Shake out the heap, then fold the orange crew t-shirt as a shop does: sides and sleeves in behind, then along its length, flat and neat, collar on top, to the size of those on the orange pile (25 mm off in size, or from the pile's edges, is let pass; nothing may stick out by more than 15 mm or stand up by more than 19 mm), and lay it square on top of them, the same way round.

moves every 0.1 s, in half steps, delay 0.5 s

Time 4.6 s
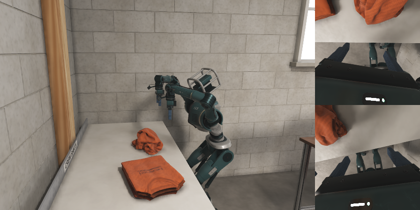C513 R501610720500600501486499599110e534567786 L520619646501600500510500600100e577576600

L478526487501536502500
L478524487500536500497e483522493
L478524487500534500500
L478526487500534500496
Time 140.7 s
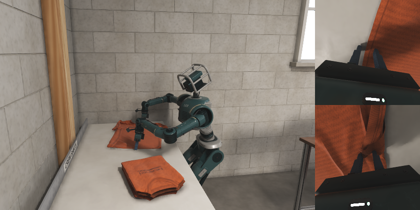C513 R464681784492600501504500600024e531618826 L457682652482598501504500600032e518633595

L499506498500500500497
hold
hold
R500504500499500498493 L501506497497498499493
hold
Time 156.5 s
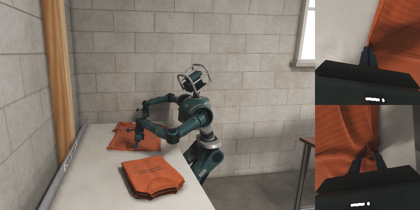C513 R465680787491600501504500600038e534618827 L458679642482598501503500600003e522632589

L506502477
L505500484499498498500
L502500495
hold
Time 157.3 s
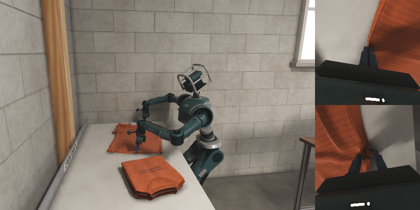C513 R465680787491600501504500600038e534618827 L461679632483598500499500600003e528632584

L503500489
L506500481501498502500
L506500477
L506500477500498500500
L506500477500496500500
L506502477
L506502477500498500500
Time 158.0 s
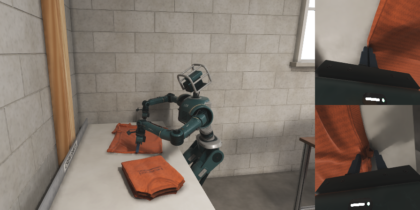C513 R465680787491600501504500600038e534618827 L461679631483599499499500600003e528632583

L506500477500498500500
L506500477500498500500
L506502477500496500500
L506502477
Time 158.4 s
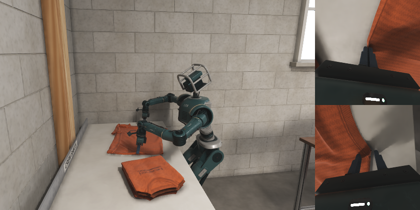C513 R465680787491600501504500600038e534618827 L462679626482598500496500600003e532631581

L507500478
L503500485
L502500495
hold
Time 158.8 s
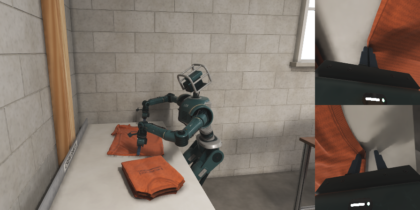C513 R465680787491600501504500600038e534618827 L463680622482598499495500600003e535631578

hold
R500496500 L501500497500498500510
R500490500 L500498496500498500520
R499488503 L501498493
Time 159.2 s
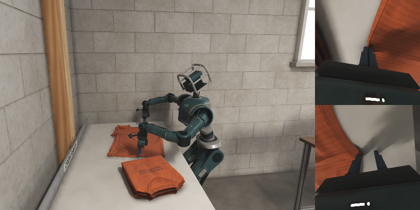C513 R465680787491600501504500600038e534618827 L465680617482598499494500600003e538631576

R499488503 L501498493500500500518
R499488503 L501498493
R497484499499500503503 L499492494500500500508
R479460490500500509500 L493458495499500507500e500482496
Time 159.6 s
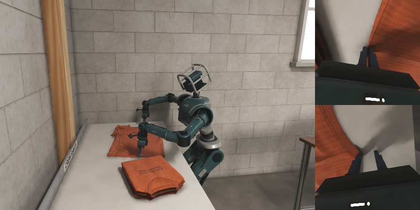C513 R465679787491600501504500600038e534618827 L465680617482598499493500600011e538631576

R462434479500500518503e484488495 L484422495498500514505e501470493
R453420474500500522500e480484492 L479404495498500519500e501466493
R455424478500500522500e482486491 L480410497498500519500e500470496
R470452486500500513500 L487442497
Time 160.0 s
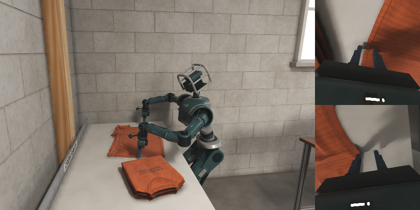C513 R465677788491600500504500600038e534617827 L465679616482598499493500600038e538631576

hold
hold
hold
R478502466501498502500 L479504504499502503500
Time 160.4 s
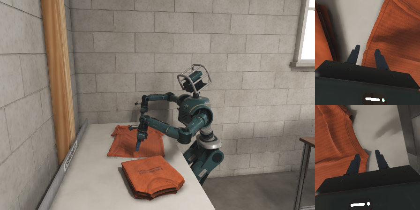C513 R457663784478598501504500600044e532615826 L461663614472596498493500600044e539625575

R456504432500496504500 L457506508
R446506416 L446510509501500502500
R447506419499498503500 L448508509499500503500
R450504420500496504500e433496449 L451508509500500504500
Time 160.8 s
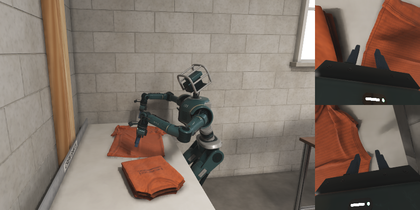C513 R455659783475597501504500600044e530614825 L460659614470595498493500600044e538623574

R447504419500496504500e436492445 L448508509
R447504419500496504500 L448508509499500503500
R447506419 L448508509499502503500
R450506420499496503500 L451508509500502504500
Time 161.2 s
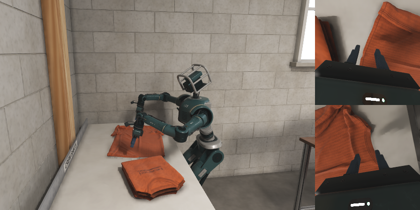C513 R446660769473596500502500600044e520615820 L452660616468595498493500600044e533624578

R449504418500496504497 L450508508500500504497
R448504421500496504500 L448508509500500504497
R448504421500496504500 L449508510
R448504421498496505500 L449508510499500503500
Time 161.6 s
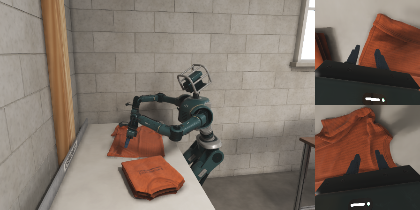C513 R435661752470595500499500600044e505614808 L441662618466594498494500600044e526625584

R453504425 L453506508499500503500
R472504454 L471504506
R489502483 L489500501
hold
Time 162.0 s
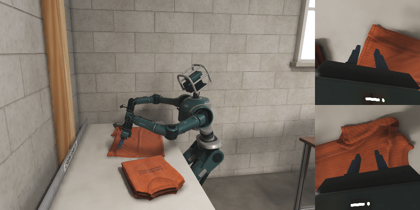C513 R424662735468595499497500600041e494614793 L430664620464593498494500600041e519625591

hold
R500500500
hold
R500500500496506502500 L501502502
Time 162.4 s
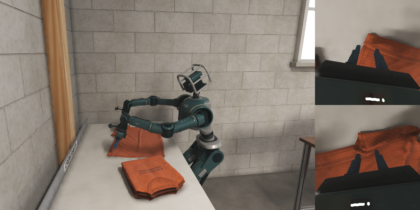C513 R416663723467594498495500600041e487615777 L422665621463593498495500600041e513625598

R501502497490520503500e503500510 L497504504500502500500
R501504497486530503500 L495506503
R502504499484532504500 L495506503500502500500
R502504499482532505500 L496506502500502500500
R500502500482532505500 L496506505500502500500
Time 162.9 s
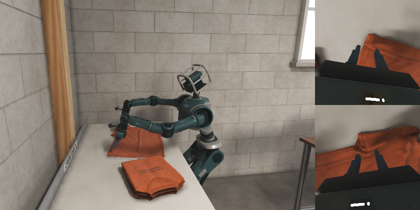C513 R416663723466594498495500600041e487615777 L422665621463593498495500600041e513625598

R501504497484532504500 L496506505500502500500
R499506498484532504500 L495506503499502498500
R499504498484532504500e505502511 L496506502499502498500
R500504500484532504500 L497504504
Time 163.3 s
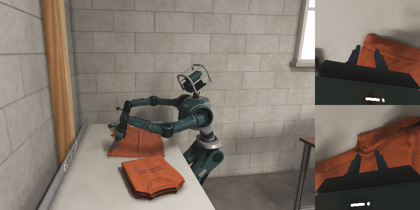C513 R416663722463593496513509599041e488616779 L421666622463593498496500600041e513625599

R502504499484532504500 L496506502500502500500
R502506499482532505500 L495508503
R501502497482532505500 L495506503502502499500
R500502500484534504500 L496504505
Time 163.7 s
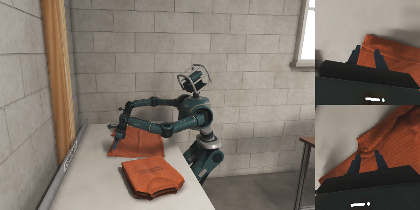C513 R416664722459591494536522591041e489618781 L420667623464593499497500600041e512625600

R502504499484532504500 L496506502500502500500
R500506500484532504500 L496506505499504498500
R500504500484532504500e503506505 L496506505
R502504499484532504500 L496506505
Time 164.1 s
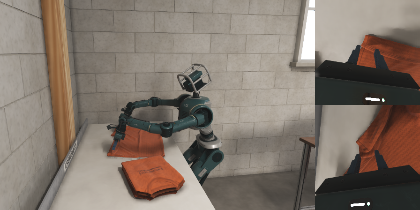C513 R416665722455589493555534576041e490620783 L419668623464593499499500600041e511625602

R502504499485532506500 L496506502500502500500
R502502499484532504500 L495504503
R502504499482532505500 L495506503500502500500
R500504500482532505500 L496506502
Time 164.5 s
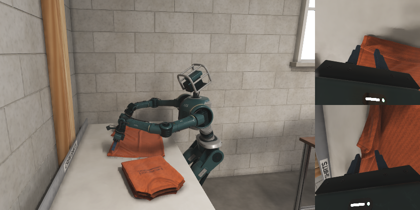C513 R416666722450587494570544556041e490622784 L419670624465594500501500600041e510625603

R501506502484532504500e498502496 L497506504499502498500
R502504499484532504500 L496506505
R497506499488526504500 L495508503500502500500
R494516501494514501500 L497514499
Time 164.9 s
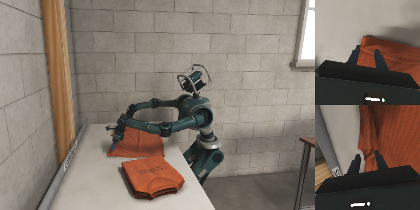C513 R417666722447584496579552532041e490624785 L418671625465594501502500600041e510626605

R487518502 L498520501
R487520500 L498522501
R487520500 L496520502
R487520500 L497520499
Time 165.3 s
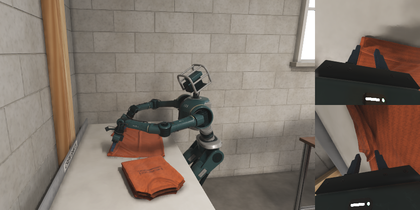C513 R417667722443582499582557506041e491625784 L417672625466594501503500600041e509626607

R487518500 L498518501
R487518500 L498520501500500500497
R489516501 L498516501
hold
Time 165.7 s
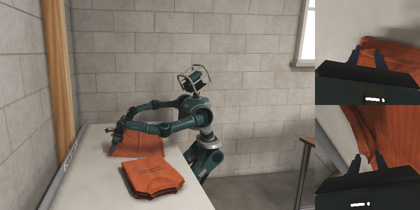C513 R415671722443582500582557499041e490627783 L416676626465594501504500600041e509628607

L500502500
hold
hold
L500502500500500500503
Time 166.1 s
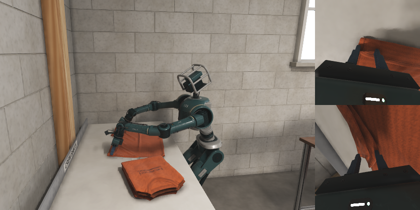C513 R412675722443582500582557499041e490629781 L416680626465594501504500600039e508630608

hold
hold
L499502498500500500497
hold
R497502499
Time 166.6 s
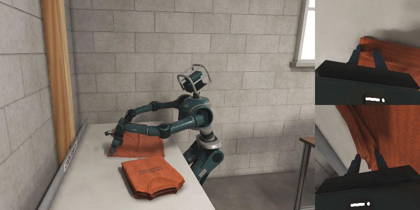C513 R411676722443582500582557500041e490630780 L416681626466594501504500600038e508630609

R496504500 L500504500
R496506500500500500495 L500504500499500498495
L500504500
Le500494500
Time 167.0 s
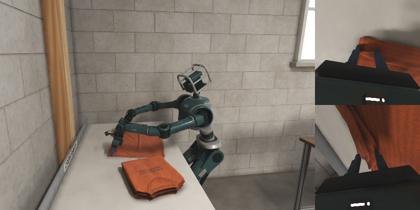C513 R411676722443582500582557499041e490630781 L416681626465594501504500600038e508630609

hold
R499500498500500500494 L500504500502500499493
hold
R500500500 L500504500500500500500
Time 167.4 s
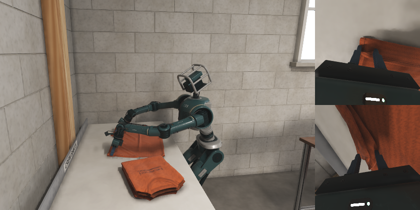C513 R411676722443582500582557499041e490630780 L416681626466594501504500600034e508630609

hold
hold
hold
hold
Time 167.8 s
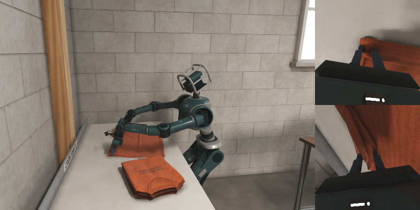C513 R411676722443582500582557499030e490630780 L416681626466594501504500600027e508629609

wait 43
R500502500500500500492 L500504500500500500495
hold
hold
hold
R499500498500500500494 L500504500500500500493
hold
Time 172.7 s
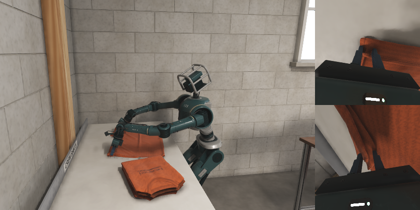C513 R411676722443582500582557499030e490630780 L416681626466594501504500600027e508629609

hold
hold
R500500500500500500494 L499504498500500500495
hold
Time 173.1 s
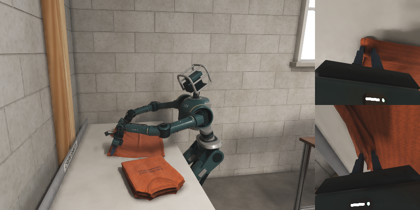C513 R411677722443582500582557499022e490630780 L416681626466594501504500600022e508629609

hold
hold
R498502501500500500497 L500504500500500500496
hold
